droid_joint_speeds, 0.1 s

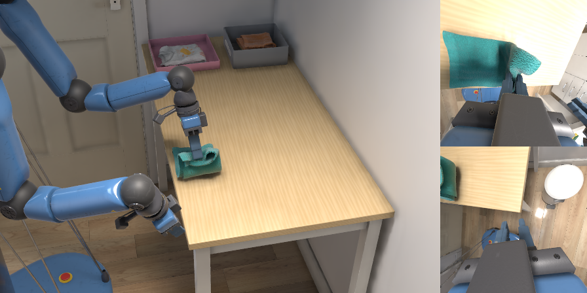R joints 26 -4 117 28 -99 -33, 448 -279 81, 37 33 -87, 31 -92 -23, 23. L joints -19 20 90 14 -98 23, 551 -4 89, 12 -29 -95, -2 -96 29, 10. Torso joints 667. Base. Camera 349 -1309 1093, 16 79 -60, 98 -21 0

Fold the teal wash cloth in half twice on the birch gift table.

[0.00, 0.00, 0.00, 0.00, 0.00, 0.00, 0.75, 0.29, -0.14, 0.18, 0.32, 0.02, -0.19, 0.91, 0.000, 0.000, 0.000, 0.00]
